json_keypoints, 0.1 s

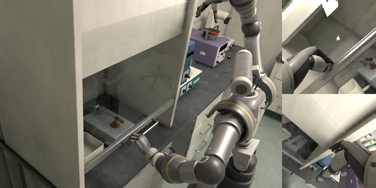R 430 -34 736, 0 0 -100, 100 0 0, 81, tips 13 -10 103, 18 89 104, 3 90 105, -11 90 102, -24 88 86. L 478 402 224, 89 -7 -45, -44 7 -89, 0, tips 12 -40 103, 18 -46 107, 4 -45 106, -11 -42 103, -23 -44 92. Camera -70 1201 1111, 46 -70 -54, -79 -60 10
{"right": {"points": [430.0, -34.0, 856.1, 379.7, -33.8, 736.1, 480.3, -33.9, 736.1], "thumb": [12.5, -10.3, 103.3], "index": [17.8, 89.0, 104.3], "middle": [3.3, 89.6, 105.3], "ring": [-10.6, 89.9, 102.2], "little": [-23.7, 87.8, 85.8]}, "left": {"points": [371.3, 410.6, 278.0, 473.9, 403.0, 215.4, 482.8, 401.5, 233.2], "thumb": [12.5, -39.8, 103.1], "index": [18.2, -46.4, 106.7], "middle": [3.6, -45.2, 106.2], "ring": [-10.7, -42.2, 102.5], "little": [-23.3, -43.9, 91.8]}}

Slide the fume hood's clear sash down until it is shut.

{"right": {"points": [430.7, -33.4, 856.0, 380.2, -33.3, 736.0, 480.8, -33.4, 735.9]}, "left": {"points": [371.5, 412.5, 218.7, 473.5, 403.8, 155.3, 482.5, 402.3, 173.1], "thumb": [13.5, -46.8, 101.1], "index": [17.2, -36.4, 103.7], "middle": [3.6, -43.2, 104.2], "ring": [-10.7, -42.1, 102.5], "little": [-23.4, -43.8, 91.8]}}
